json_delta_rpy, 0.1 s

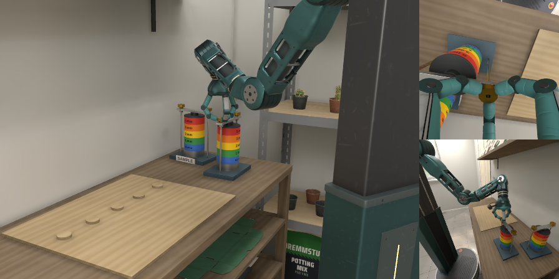R 536 -1 200, 0 0 -100, -22 98 0, 23, tips 0 -20 135, 16 9 135, -18 10 136. Base. Camera -692 769 509, 83 -49 -25, -50 -86 2

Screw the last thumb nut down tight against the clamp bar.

{"arm": {"grip": 0.18, "index": {"index_x": 1.3, "index_y": 0.2, "index_z": 0.3}, "middle": {"middle_x": -1.3, "middle_y": 0.2, "middle_z": 0.4}}}
